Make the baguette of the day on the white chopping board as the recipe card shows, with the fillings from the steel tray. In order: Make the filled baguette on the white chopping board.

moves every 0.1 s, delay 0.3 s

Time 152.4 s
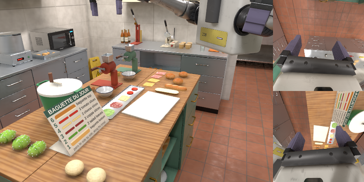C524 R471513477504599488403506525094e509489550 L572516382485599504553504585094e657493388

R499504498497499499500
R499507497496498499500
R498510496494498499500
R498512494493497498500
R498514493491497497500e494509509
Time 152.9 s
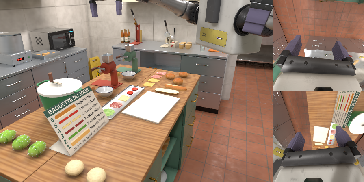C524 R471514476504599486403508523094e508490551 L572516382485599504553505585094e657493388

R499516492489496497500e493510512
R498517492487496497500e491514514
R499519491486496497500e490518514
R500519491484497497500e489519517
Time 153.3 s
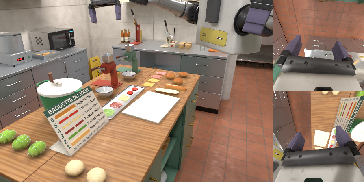C524 R470519473508596475402513518094e506494554 L572516382485599504553505585094e657493388

R500520492483497496500e490521519
R501519492481498496500e490522521
R501519493480499496500e491524524
R501518495479500496500e491526524
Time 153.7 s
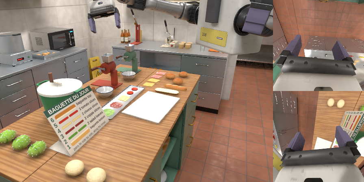C524 R470527470514589456402520509094e502500560 L572516382485599504553504585094e657493388

R500517497478501496500e493527527
R500515499477503496500e494528528
R500515502477506495500e495532530
R499514506477508495500e498533533
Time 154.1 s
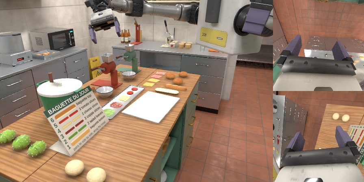C524 R470535467519571432404527501094e498510569 L572516382485599504553504585094e657493388

R496513510478510495500e500532532
R494513515479513495500e502531533
R493512519479515495500e505530536
R492515525481517495500e508531538
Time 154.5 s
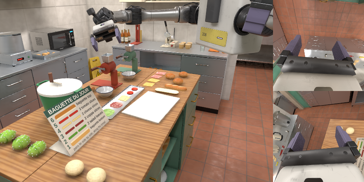C524 R470541468515544412406533500094e496523582 L572516382485599504553505585094e657493387

R490516530483520495500e510530537
R489518536485522495500e513528539
R489521541487524495500
R489525547490526494500
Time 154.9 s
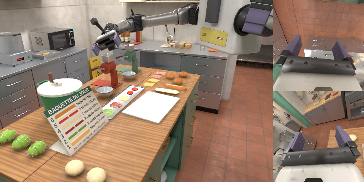C524 R467547477496517402409541511094e498535597 L572516382485599504553504585094e657493388

R491528551494527493500e520522539
R494531556497528493500e522520538
R498538560500528492500e525519538
R502546565503529489500e527517536
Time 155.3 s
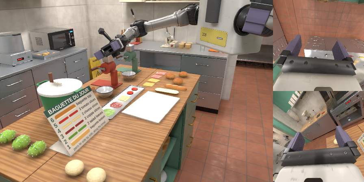C524 R462556495462502408421551534094e505546613 L572516382485599504553504585094e657493388

R508560568506530485500e529518534
R516573568508528483500e529519529
R523580565508526482500e530521525
R529578563509524482500e529520521
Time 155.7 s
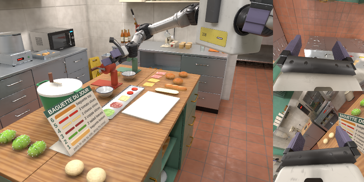C524 R462573522428512431449559563094e515553629 L572516382485599504553505585094e657493387

R535574562510523482500e529518519
R541570564511522483500e529514519
R546565564511520486500e529511519
R551561564512517488500
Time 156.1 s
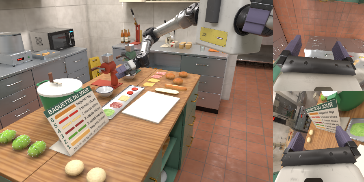C524 R473605549415539464492558581094e528561641 L572516382485599504553505585094e657493387

R555557564512514490500
R558552563512511492500
R560546562512508494500
R561539560511506495500
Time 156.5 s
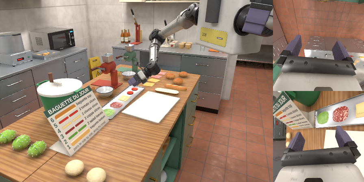C524 R493632576419559495525542587094e540566649 L572516382485599504553504585094e657493387

R559530557510504495500
R557523554509503496500
R555517550509503497500
R552511545508502497500
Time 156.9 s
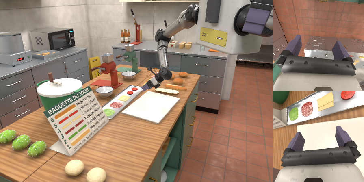C524 R518650602425565513538525589094e551566656 L572516382485599504553504585094e657493388

R548506541507501497500
R543503539506500497500
R539501534505500498500
R535498530505500498500
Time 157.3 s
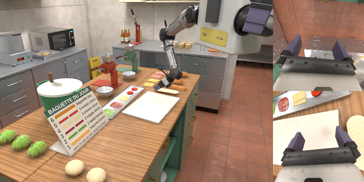C524 R541656622429566523541512590094e560564662 L572516382485599504553504585094e657493388

R530497525504500498500
R525496521503500498500
R521496517502500499500
R516497513502499499500
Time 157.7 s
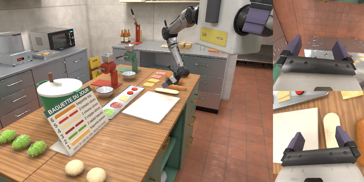C524 R557656636431566528541504591094e565560665 L572516382485599504553504585094e657493388

R512498509
R506499506
R503499503
hold
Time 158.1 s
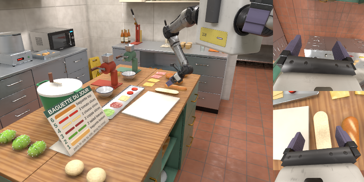C524 R565654642432567530540501592094e567558667 L572516382485599504553504585094e657493388

R500500499
hold
R499501500500500500484
R496505502
